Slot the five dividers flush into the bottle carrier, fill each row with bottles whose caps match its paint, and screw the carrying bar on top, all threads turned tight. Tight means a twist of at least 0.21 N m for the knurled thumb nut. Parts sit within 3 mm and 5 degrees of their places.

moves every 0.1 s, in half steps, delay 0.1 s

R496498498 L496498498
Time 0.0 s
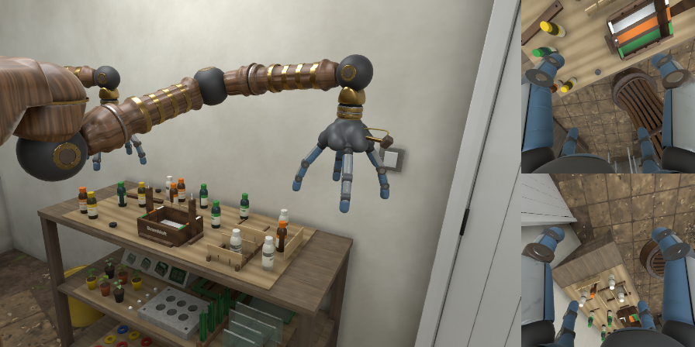C517 R552570452500600500401500515195t500390679i609500679m500609679r391500679e463513503 L370584554500600500599500485195t500610679i610500679m500390679r390500679e266515549

B503498495
B510493482
L502500499 B518486465
B525480451
B530476442
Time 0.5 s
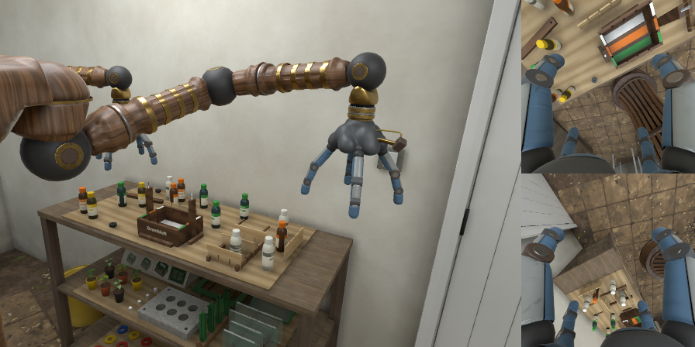C517 R559569439500600500403500522195t500390679i609500679m500609679r391500679e472513499 L385584555501600500597499478195t500610679i610500679m500390679r390500679e278515557

B533473437
B532474437
B528477443
B522482454
B515488470
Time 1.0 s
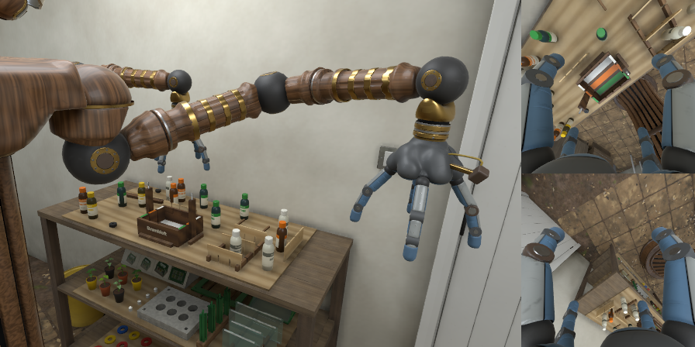C517 R578570400499600500410499544195t500390679i609500679m500609679r391500679e505513477 L435585551499600500590501456195t500610679i610500679m500390679r390500679e329515578

B507495486
hold
hold
R498498499
hold
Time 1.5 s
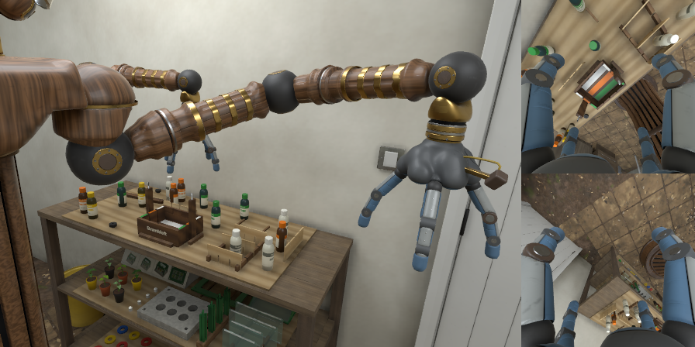C517 R577569393500600500412500547195t500390679i609500679m500609679r391500679e512512471 L441584550500600500588500453195t500610679i610500679m500390679r390500679e341515582

hold
hold
hold
hold
hold
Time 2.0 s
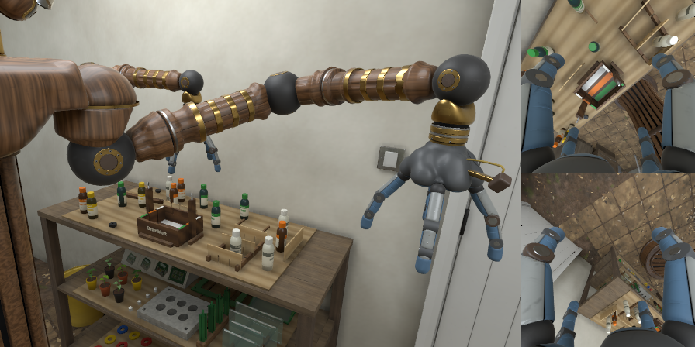C517 R579570392500600500412500547195t500390679i609500679m500609679r391500679e512513471 L442584550500600500588500453195t500610679i610500679m500390679r390500679e342515581

E501500
E517504
E545511
E575519
E594523
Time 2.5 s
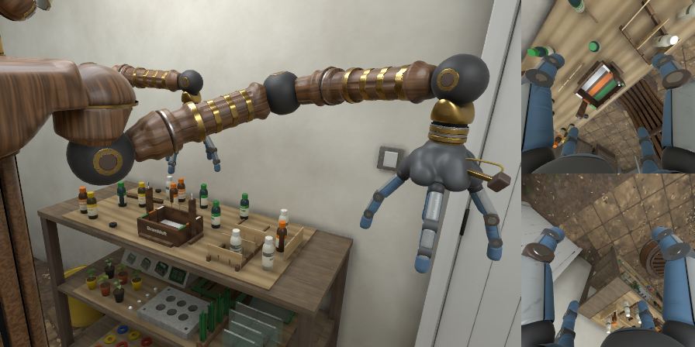C517 R579570392500600500412500547195t500390679i609500679m500609679r391500679e512513471 L442584550500600500588500453195t500610679i610500679m500390679r390500679e342515581

E592523
E569517
hold
hold
hold
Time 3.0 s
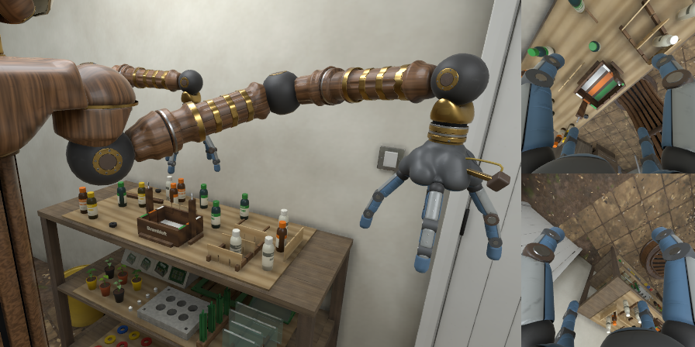C517 R578570393500600500412500547195t500390679i609500679m500609679r391500679e512513471 L442584550500600500588500453195t500610679i610500679m500390679r390500679e342515581

hold
hold
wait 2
R510510537505500487500t500505500i495500500m500495500r505500500 L482500504500510500500t500494500i494500500m500506500r506500500
R521522578508500474500t500511500i489500500m500489500r511500500 L465500511500520500500t500489500i489500500m500511500r511500500
R522520595509500470500t500511500i489500500m500489500r511500500 L449500518500526500500t500489500i488500500m500512500r512500500
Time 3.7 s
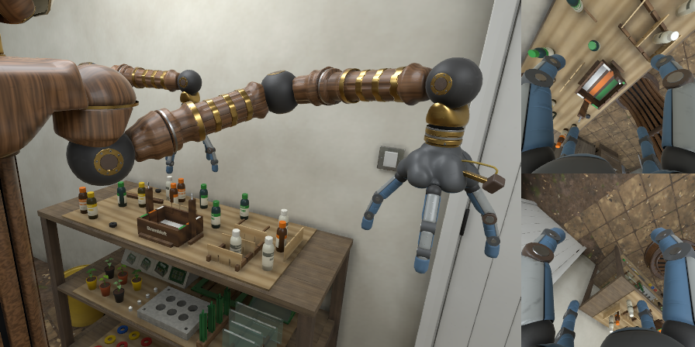C517 R581572398506600503412504547192t500394679i606500679m500606679r394500679e511512473 L440584550500600500585500448192t500606679i606500679m500394679r394500679e341515582

R521514593510500467500t500509500i489500500m500489500r511500500 L442502521500530500500t500491500i489500500m500511500r511500500
R523512586510500467500t500506500i489500500m500489500r511500500 L440502518500534500500t500494500i489500500m500511500r511500500
R524508584510500469500t500505500i489500500m500489500r511500500 L439500516500536500500t500495500i489500500m500511500r511500500
R522504584512500468500t500506500i489500500m500489500r511500500 L440500518500534500500t500494500i489500500m500511500r511500500
R520500585512500468500t500507500i489500500m500489500r511500500 L441502519498534501500t500493500i489500500m500511500r511500500
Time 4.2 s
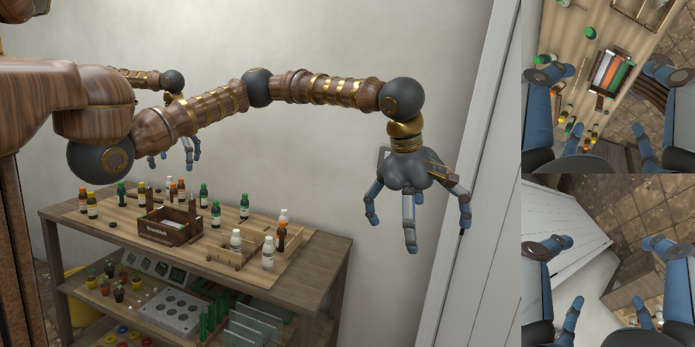C517 R589576424535593512417526549160t500408679i587500679m500587679r413500679e497511492 L424585556500600500565500424159t500592679i587500679m500413679r413500679e325518586

R516494587510500469500t500508500i489500500m500489500r511500500 L440502522498534501500t500492500i489500500m500511500r511500500
R515490588510500469500t500508500i496500500m500496500r504500500e444516555 L440502522501534502500t500492500i495500500m500504500r505500500
R511486585510500467500t500509500i496500500m500496500r504500500 L439502520501534502500t500491500i496500500m500504500r504500500
R510484583510500467500t500509500 L441500519500534500500t500495500i499500500m500501500r501500500
R508480582510500469500t500503500i488500499m500488499r512500499 L440500518500534500500t500497500i488500499m500513499r512500499
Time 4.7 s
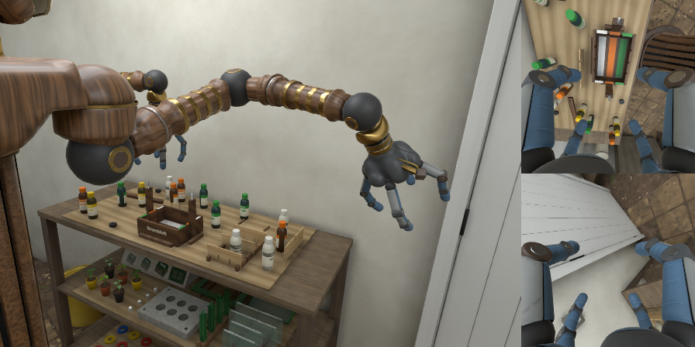C517 R595573449561577520427544552136t500421679i576500679m500576679r424500679e481513507 L408586562500600500535500406136t500579679i576500679m500424679r424500679e308522587

R504478579510500469500t500498500i499500500m500499500r501500500 L438502518499534503500t500501500i499500500m500501500r501500500
R500476579510500469500t500499500i501500500m500501500r499500500 L439502520499534503500t500500499i499500500m500500499r501500500
R497474573511500471500t500503500i505500500m500505500r495500500 L441502519500534500500t500497499i505500500m500495500r495500500
R498482545507500482500 L441502519500534500500t500496500
R499494512501500493500 L441502519501534502500
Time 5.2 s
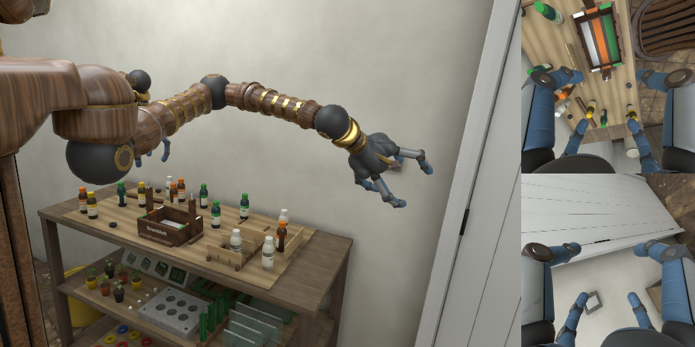C517 R597567471579555526441557557130t500424679i574500679m500574679r426500679e464518519 L391587568501600500501500400130t500577678i573500679m500426678r427500679e290526587

L443500519501534502500
L442500517501534502500
R499498498 L443502519500534500500
L441502519500534500500
L441502519501534502500e444488477
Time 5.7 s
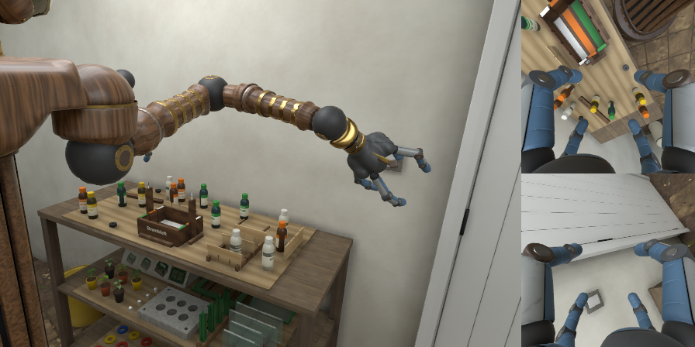C517 R597566471580554526442558558130t500425679i575500679m500575679r425500679e463519520 L375587574501600500468500405129t500575679i575500679m500426679r425500679e273532583

L441502519501534502500e447476473
L443500519501534502500e448496475
L443500519500534500500e450516476
L441502519498534501500e453526477
L441502519501534502500
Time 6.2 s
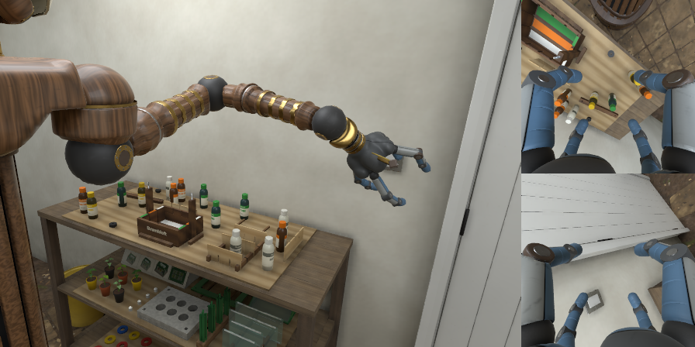C517 R597566471580554526442558557130t500425679i575500679m500575679r425500679e463519520 L358588580501600500438500422129t500575679i575500679m500426679r425500679e256532575

L443502519501534502500
L444500516501534502500
L443500519501534502500e462542478
L443502519500534500500e465544476
L443504519501534502500e466524473
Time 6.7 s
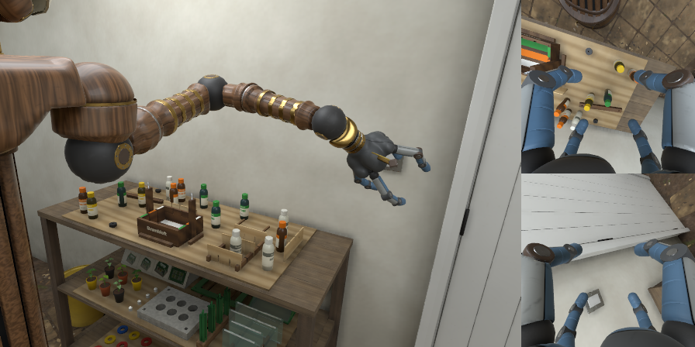C517 R597566471580554526442558558130t500425679i575500679m500575679r425500679e463519520 L342589586501600500415500447129t500575679i575500679m500426679r425500679e243540567

L444500518501532502500e470522476
L455498513501526502500e488548488
L474500505501516502500e513588505
L489500500e533606516
L497500499e531568515
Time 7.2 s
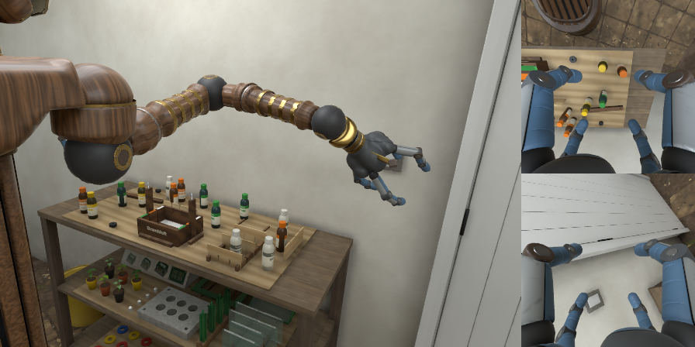C517 R597566471580554526442558558130t500425679i575500679m500575679r425500679e463519520 L330589590501600500405501469129t500575679i575500679m500426679r425500679e236554561

hold
L503498497501500502500
hold
hold
hold
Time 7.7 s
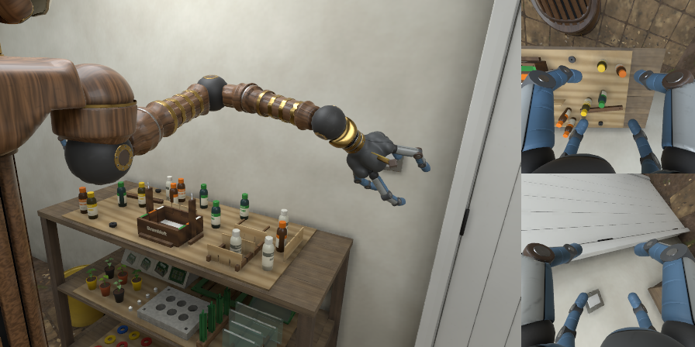C517 R597566471580554526442558557130t500425679i575500679m500575679r425500679e463519520 L330589590500600500405500469129t500575679i575500679m500426679r425500679e240563562

hold
R500500496 L500498496
R502500495 L501498493
R502500495
hold
hold
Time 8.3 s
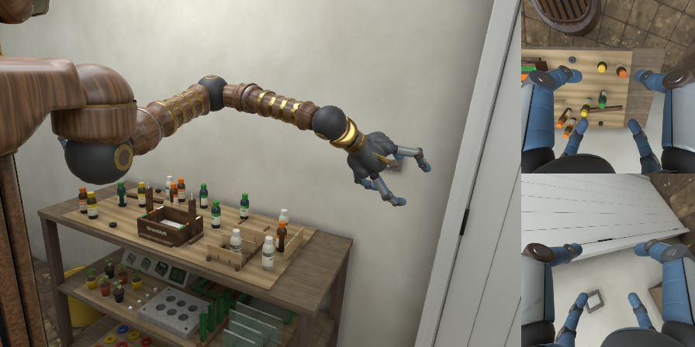C517 R597566471580554526442558557130t500425679i575500679m500575679r425500679e463519520 L330589590500600500405500469129t500575679i575500679m500426679r425500679e240563563

hold
Re501538508
Re504572514
Re508580509
Re511580504
Re508578503
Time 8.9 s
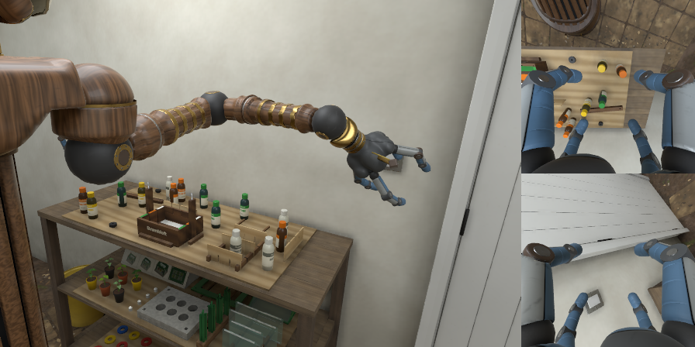C517 R597566471580554526442558557130t500425679i575500679m500575679r425500679e464531521 L330589590500600500405500469129t500575679i575500679m500426679r425500679e240563563

Re511580500
Re511582495
Re513580490 L501498497
Re512574488
Re512576484
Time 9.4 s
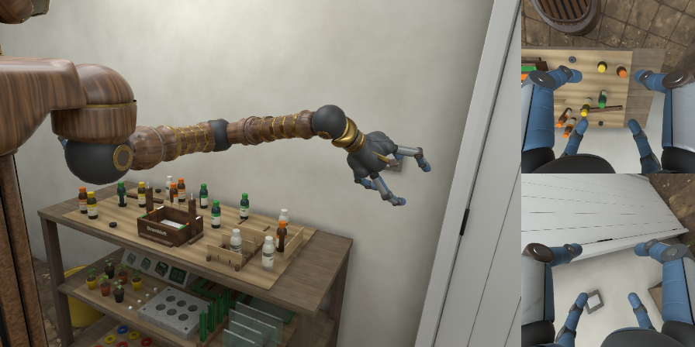C517 R597566471580554526442558557130t500425679i575500679m500575679r425500679e467552521 L330589590500600500405500469129t500575679i575500679m500426679r425500679e240563563

R500500496e516578478
Re516572476
Re515570474
Re514566472
Re515564469
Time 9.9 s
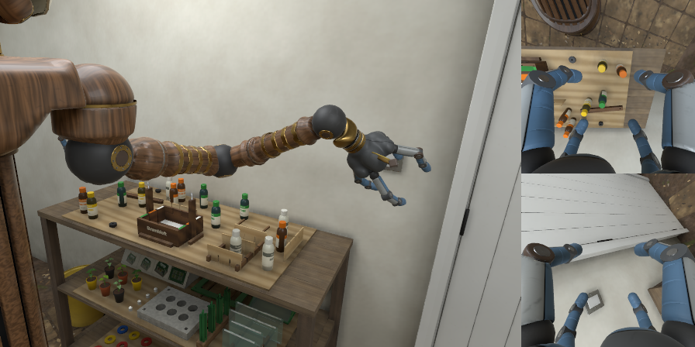C517 R597566471580554526442558558130t500425679i575500679m500575679r425500679e472572515 L330589590500600500405500469129t500575679i575500679m500426679r425500679e240563563

Re517564464
Re514562463
Re514556463
Re515554460
Re516554458
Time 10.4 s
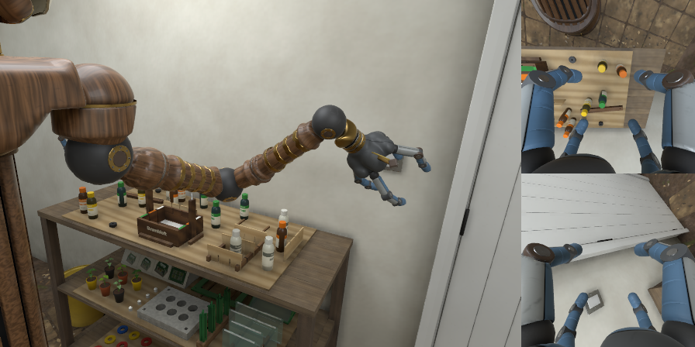C517 R597566471580554526442558558130t500425679i575500679m500575679r425500679e476589505 L330589590500600500405500469129t500575679i575500679m500426679r425500679e240563563

Re516550456
Re516546456
Re515544454
Re515542454
Re515538454
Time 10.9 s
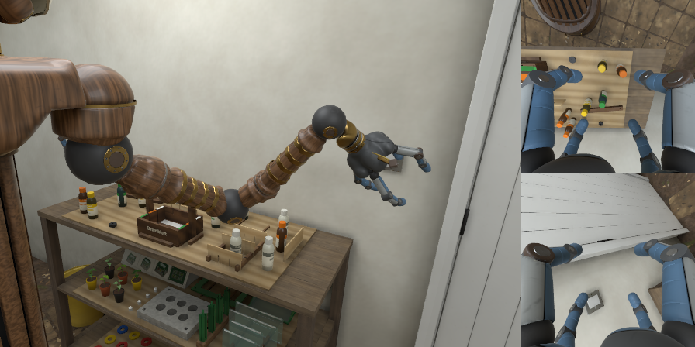C517 R597566471580554526442558558130t500425679i575500679m500575679r425500679e481602493 L330589590500600500405500469129t500575679i575500679m500426679r425500679e240563563

Re514534457
hold
R499500498
hold
hold
hold
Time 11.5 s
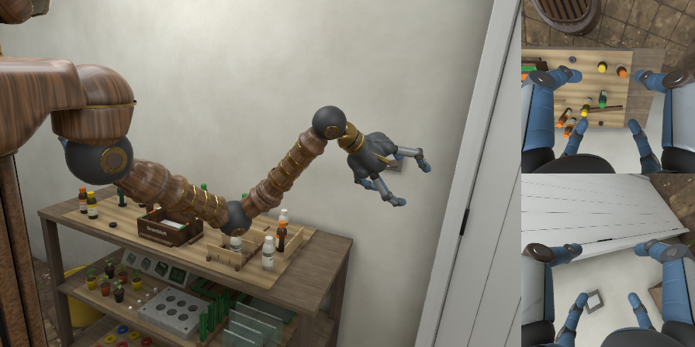C517 R597566471580554526442558557130t500425679i575500679m500575679r425500679e484608484 L330589590500600500405500469129t500575679i575500679m500426679r425500679e240563563

R477504532507488506500t500504500i496500500m500496500r504500500e486484528 Lt500496500i496500500m500504500r504500500
R454510568512476512500t500509500i490500500m500490500r510500500e470464561 Lt500490500i490500500m500510500r510500500
R443508584514472516500t500511500i488500500m500488500r512500500e464452573 Lt500488500i488500500m500512500r512500500
R439506579512472517500t500512499i488500500m500488500r512500500e463440575 Lt500488500i488500500m500512500r512500500
R436502574512474517500t500512499i488500500m500488500r512500500e457426580 Lt500488500i488500500m500512500r512500500
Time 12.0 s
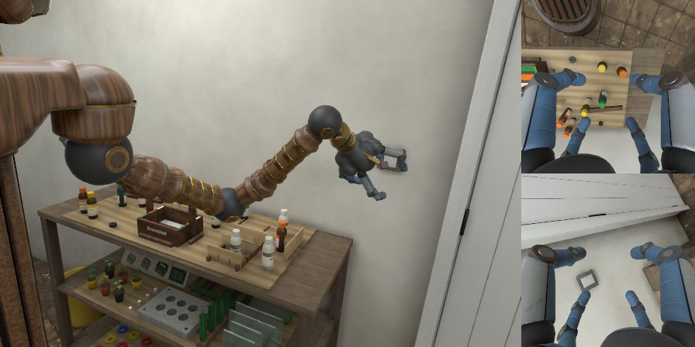C517 R587568486569557544428547551110t500435679i565500679m500565679r435500679e479602495 L330589590500600500405500469108t500564679i565500679m500436679r435500679e240563563

R434500573513474519500t500512500i488500500m500488500r512500500e453412582 Lt500488500i488500500m500512500r512500500
R430496570513472519500t500511500i488500500m500488500r512500500e451402578 Lt500488500i488500500m500512500r512500500
R431494566512472517500t500511500i488500500m500488500r512500500e452396569 Lt500488500i488500500m500512500r512500500
R438492553509476516500t500512500i488500500m500488500r512500500e451386563 Lt500488500i488500500m500512500r512500500
R446490541508480514500t500512500i488500500m500488500r512500500e454376553 Lt500488500i488500500m500512500r512500500
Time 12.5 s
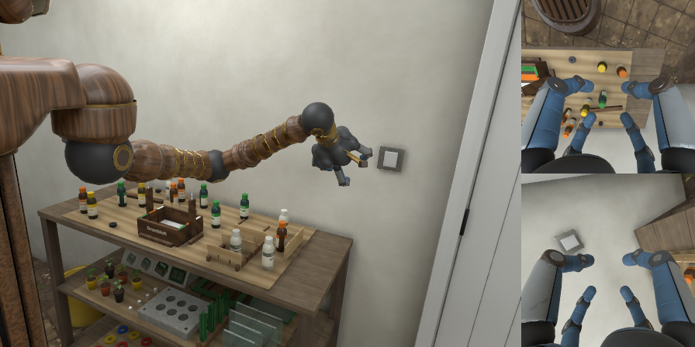C517 R567568507546559567411530535073t500454679i547500679m500547679r453500679e465577516 L330589590500600500405500469071t500544679i547500679m500454679r453500679e240563563

R449490538507482512500t500512500i488500500m500488500r512500500e455374542 Lt500487500i488500500m500512500r512500500
R446488537507482512500t500512500i488500500m500487500r513500500e456372530 Lt500487500i488500500m500512500r512500500
R440486537506480515500t500512500i487500500m500487500r513500500e460376518 Lt500489500i488500500m500512500r512500500
R435484537506478515500t500503500i496500499m500496499r504500499e464374507 Lt500494500i489500500m500511500r511500500
R432482539508476514500t500510495i484500493m500485493r515500493e462372499 Lt500497500i494500500m500506500r506500500
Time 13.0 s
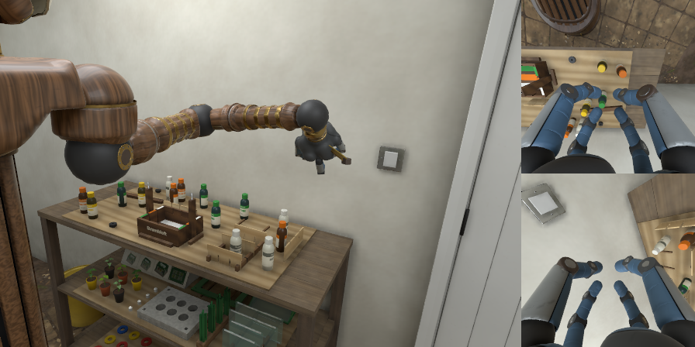C517 R550565520525556579403517519035t500474679i529500679m500528679r471500679e453542527 L330589590500600500405500469034t500525679i529500679m500471679r471500679e240563563

R427478537509474516500t500503500i495500500m500495500r505500500e467372488 Lt500498499i498500499m500503499r502500499
R420476533509474516500t500506497i491500496m500491496r509500496e469376479 Lt500499500i498500500m500502500r502500500
R416476528507472516500t500496503i505500503m500505503r495500503e472382471 Lm500501500
R414484518502470519500t500499500i499500500m500499500r501500500e479400468
R422498506494472516500t500508496i488500494m500488494r512500494e483424470
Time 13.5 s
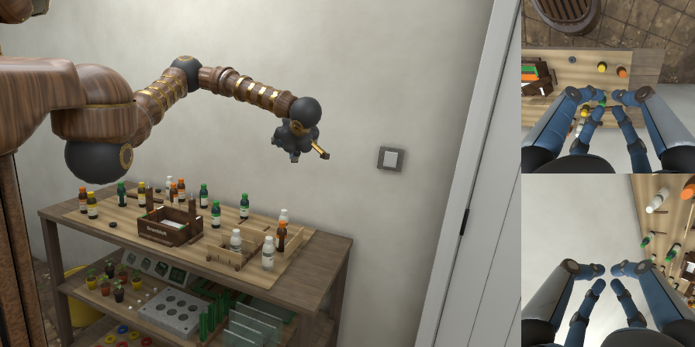C517 R527560530497550587400502495025t500477678i522500677m500522677r478500677e443506523 L330589590500600500405500469027t500523679i524500679m500476679r476500679e240563563

R444524487481480511500t500500501i501500502m500501502r499500502e482464488
R465546474471486504500t500504498i495500497m500495497r505500497
R484554468467492499500t500495503i508500504m500508504r492500504
R495554465465498496500
R501552458464500494500e478532519
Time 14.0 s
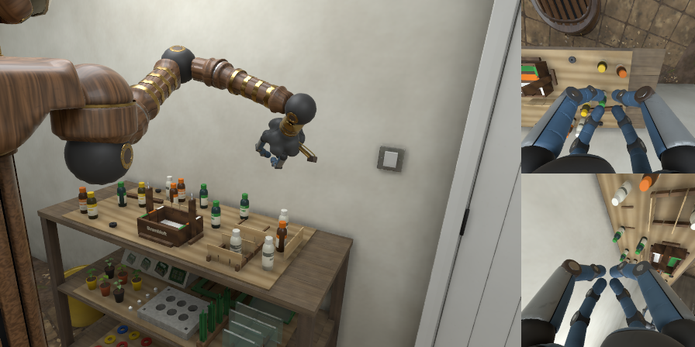C517 R514570525483566573402494482020t500479677i519500676m500519676r481500676e438499521 L330589590500600500405500469027t500523679i523500679m500476679r477500679e240563563

R502548455464498492500e477508508
R503540453466498491500i501500501m500501501r499500501
R505538452466500491500
R507536451466502491500
R508530448466500491500
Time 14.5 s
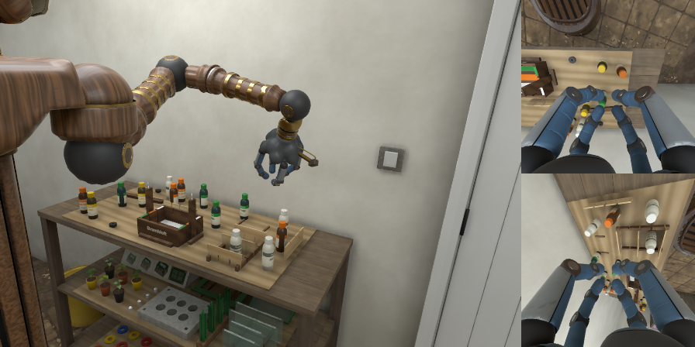C517 R514583512488587547401496483027t500477679i523500679m500523679r477500679e432506525 L330589590500600500405500469027t500523679i523500679m500476679r477500679e240563563

R506526445466500493500
R505520443466500493500
R507516440466500491500
R508512440466500491500
R509506441466500491500
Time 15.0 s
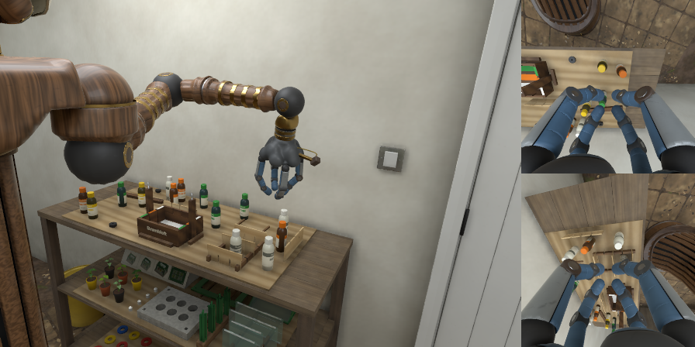C517 R516589496496598517401499484027t500477679i523500679m500523679r477500679e427519529 L330589590500600500405500469027t500523679i523500679m500476679r477500679e240563563

R508502448471500493500
R504500470483500496500
hold
hold
hold
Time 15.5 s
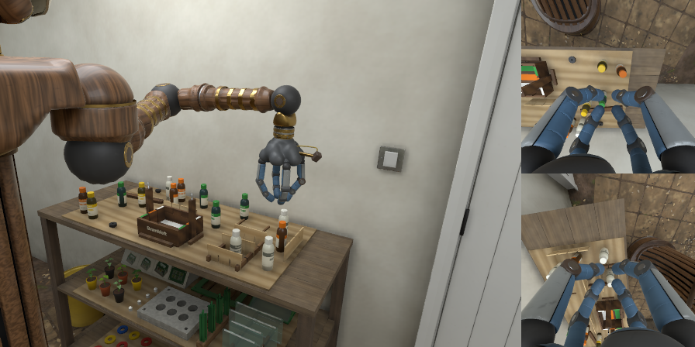C517 R517590487500600500401500484027t500477679i523500679m500523679r477500679e425527531 L330589590500600500405500469027t500523679i523500679m500476679r477500679e240563563

R503498497
R505498496499500498500
R508496494498498496500
R514492492499496494500
R520490491498496490500e496498500
R524488490495494489500e494500501
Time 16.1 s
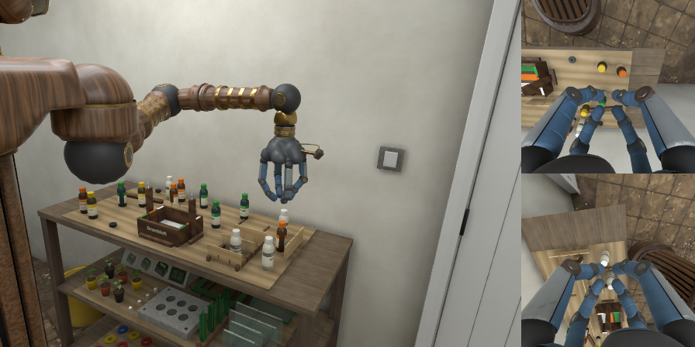C517 R520589486504600499402503483027t500477679i523500679m500523679r477500679e425528531 L330589590500600500405500469027t500523679i523500679m500476679r477500679e240563563

R528484490494494487500e496498500
R536480487493492484500e493492499
R539476485492490482500e493492499
R543472483491490480500e496500500
R547466482490490478500e492500501
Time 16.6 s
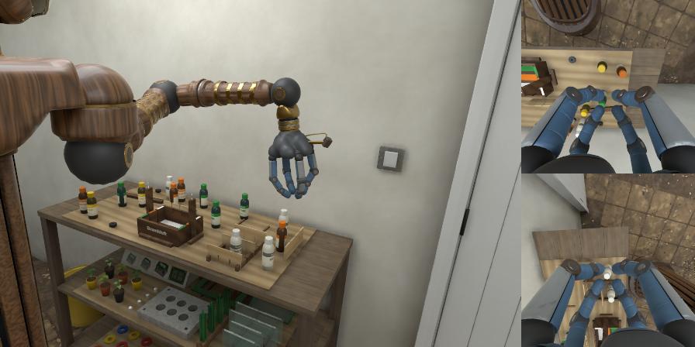C517 R530583484518598493405516474027t500477679i523500679m500523679r477500679e424525531 L330589590500600500405500469027t500523679i523500679m500476679r477500679e240563563

R550462480489490474500e491496500
R555456480488490473500e488490499
R557452480485490472500e488492499
R558446479484490470500e489500500
R559440481484490468500e489500500
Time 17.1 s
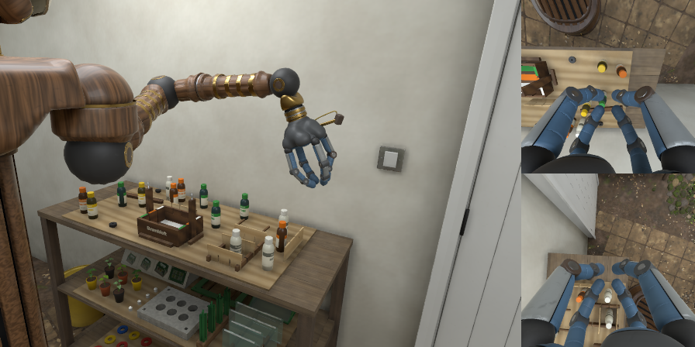C517 R546571478542590485414534462027t500477679i523500679m500523679r477500679e423522530 L330589590500600500405500469027t500523679i523500679m500476679r477500679e240563563

R561438480484492468500e491496500
R561434480483494466500e496502500
R561432480480494465500e494504501
R559432481480496465500e496508502
R557432481482498464500e497514503
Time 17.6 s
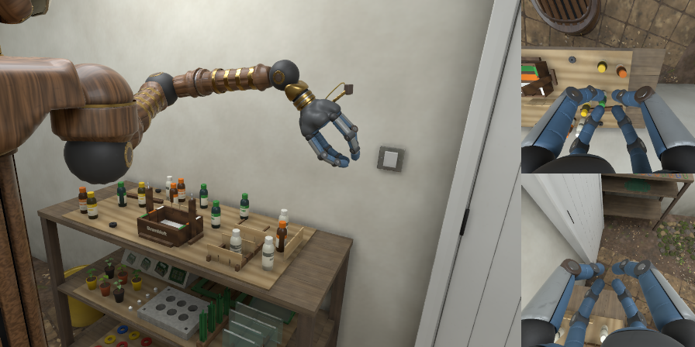C517 R562554474565572477428549451027t500477679i523500679m500523679r477500679e422519530 L330589590500600500405500469027t500523679i523500679m500476679r477500679e240563563

R556432482483500462500e497514503
R552432484483500462500e497514503
R547430488483502462500e500520504
R542430490485504461500e502518504
R537432490485504461500e504522505
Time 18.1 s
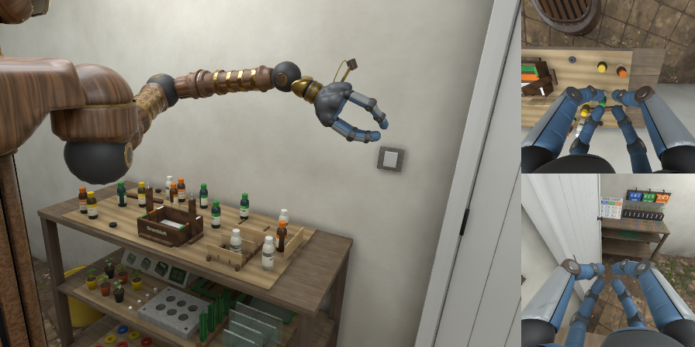C517 R577533470585542467447561441027t500477679i523500679m500523679r477500679e422520530 L330589590500600500405500469027t500523679i523500679m500476679r477500679e240563563

R531432491485504461500e504522505
R524430494485504461500e504524505
R517430495484504459500e504524505
R511432495484506459500e506524504
R505434496486506463500e508522503
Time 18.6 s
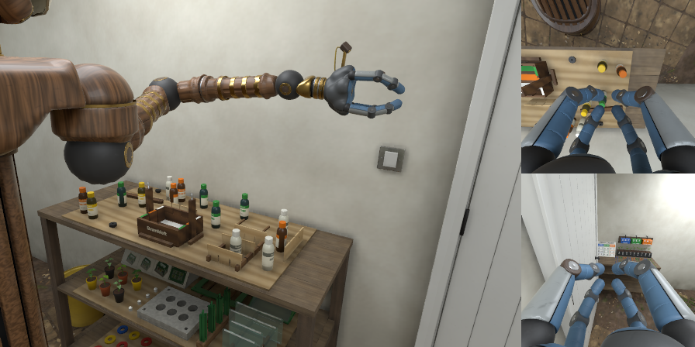C517 R585510468591500459470568433027t500477679i523500679m500523679r477500679e424523530 L330589590500600500405500469027t500523679i523500679m500476679r477500679e240563563

R498436496485506465500e514520502
R495442493481508467500e514518502
R493450494476512471500e513498499
R494458496474514476500e515484495
R493464494473518483500e519480494
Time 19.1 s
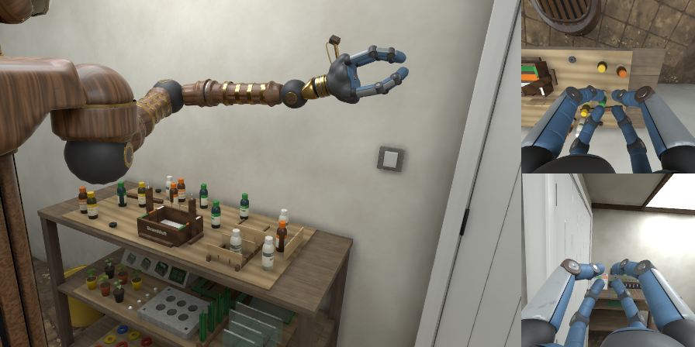C517 R584492469583466455484561423027t500477679i523500679m500523679r477500679e426524531 L330589590500600500405500469027t500523679i523500679m500476679r477500679e240563563

R496468495469522490500e523474492
R498476495469526494500e526464489
R499482494471526499500e525460487
R499484494473526503500e522460486
R498486495474526505500e521458484
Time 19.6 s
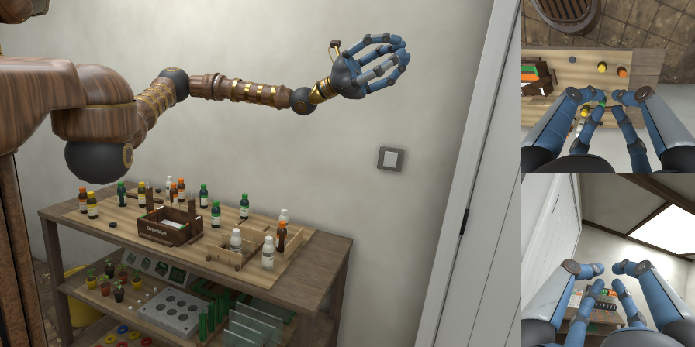C517 R582484469570448451468539414027t500477679i523500679m500523679r477500679e432515528 L330589590500600500405500469027t500523679i523500679m500476679r477500679e240563563

R497488497477526508500e519460483
R497486497482526508500e519462483
R496486495484526507500e519464483
R496486495484524507500e519466483
R494488496484522507500e517470484
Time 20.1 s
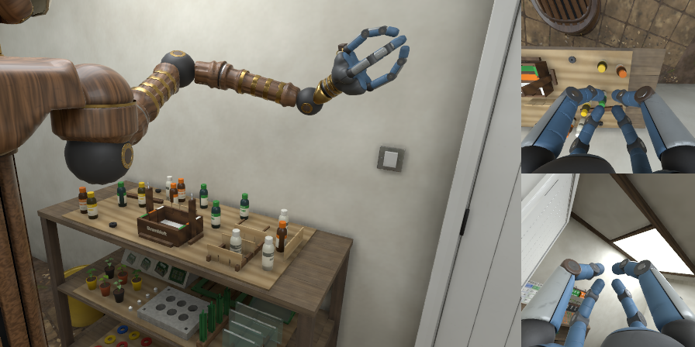C517 R580481468561442446446520418027t500477679i523500679m500523679r477500679e436503523 L330589590500600500405500469027t500523679i523500679m500476679r477500679e240563563

R492488497486522508500e515472485
R491486495490522507500e517474484
R491486495490520507500e515476485
R492488497492520506500e511478486
R489488496493518505500e511480486
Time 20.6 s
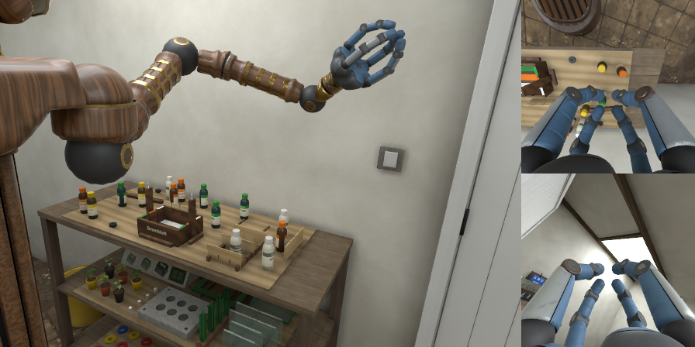C517 R577477468553439441427504431027t500477679i523500679m500523679r477500679e439494518 L330589590500600500405500469027t500523679i523500679m500476679r477500679e240563563

R491488495493516505500e508484488
R491490495494514507500e509488490
R491490495495514504500e509490492
R494492496497512503500e510492493
R496494495497508503500e508494494
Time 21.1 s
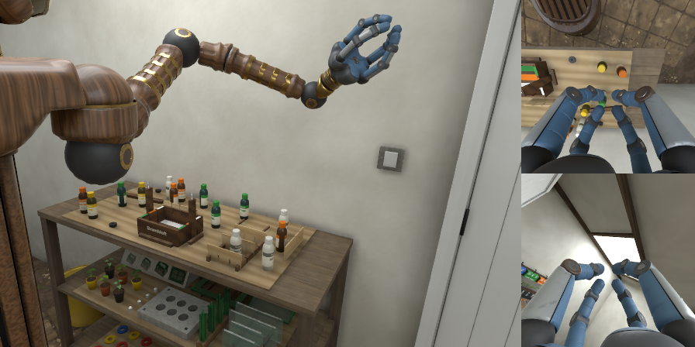C517 R574474468547439437419497442027t500477679i523500679m500523679r477500679e441488514 L330589590500600500405500469027t500523679i523500679m500476679r477500679e240563563

R496494495497506503500
R496496495499506503500
R498496496500504500500e508500499
hold
hold
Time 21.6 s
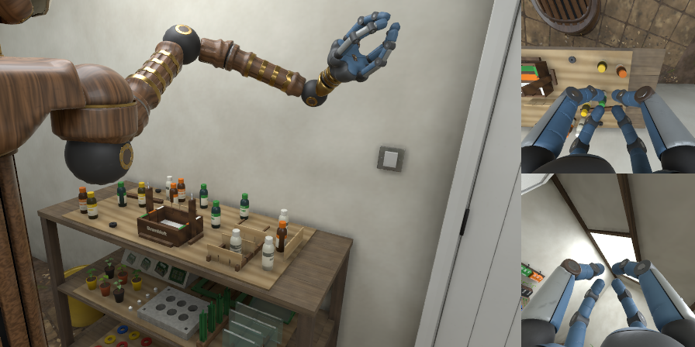C517 R573472468545439435415494447027t500477679i523500679m500523679r477500679e442485513 L330589590500600500405500469027t500523679i523500679m500476679r477500679e240563563

hold
R500500496
hold
hold
hold
R501500493
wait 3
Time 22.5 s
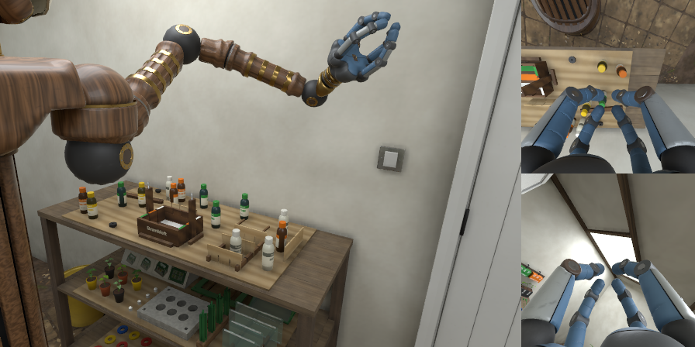C517 R573472468545439435415494447027t500477679i523500679m500523679r477500679e442485513 L330589590500600500405500469027t500523679i523500679m500476679r477500679e240563563

R535512491499488512500i498500499m500498499r502500499e501528517
R571524486498478521500t500505498i492500496m500491496r509500496e501554532
R578530490497474523500t500502500i498500500m500498500r502500500e505566535 L501498497
R578534494498472525500t500504498i494500497m500494497r506500497e505572535
R572538495499470527500t500509495i486500493m500487493r513500493e506572533
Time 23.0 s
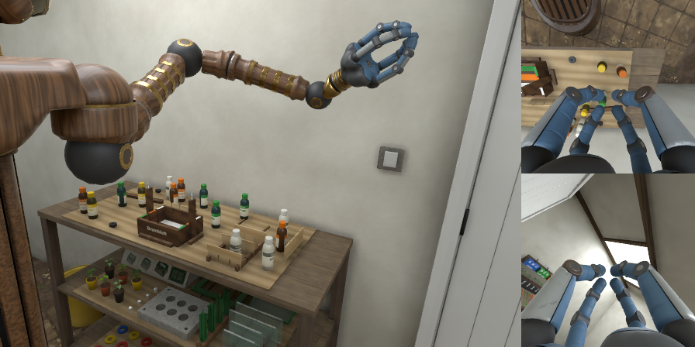C517 R588478467562445444426482435019t500480678i519500677m500519677r481500677e443495518 L330589590500600500405500469027t500523679i523500679m500476679r477500679e240563563

R565540500498470525500t500501500i499500500m500499500r501500500e509570526
R560542502498472525500t500503499i496500498m500496498r504500498e517564519
R558544503497472528500t500506497i491500495m500490495r509500495e517544510
R551544502498474525500t500495503i507500504m500507504r493500504e521510497
R544546500499476522500t500493504
